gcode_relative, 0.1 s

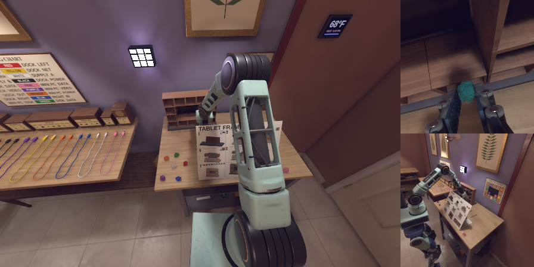R 676 142 54, 48 8 -88, 16 -99 0, 23. Base. Camera -1 137 705, 67 2 -74, 3 -100 0

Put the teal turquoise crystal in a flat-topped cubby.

G91 G1 X2.7 Y0.2 Z-1.4 A0.0 B-0.1 C0.0 S9.1
